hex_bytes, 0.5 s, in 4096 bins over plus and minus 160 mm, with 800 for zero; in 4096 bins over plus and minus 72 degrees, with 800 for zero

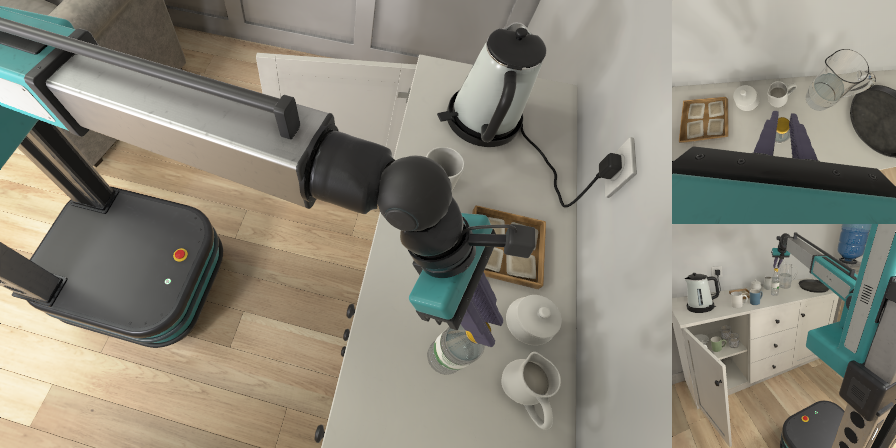R 216 575 142, 50 82 -29, -50 0 -87, 21. Camera 1612, 1 89 46, 100 -2 0

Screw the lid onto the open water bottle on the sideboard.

7C5800851800800800DA8
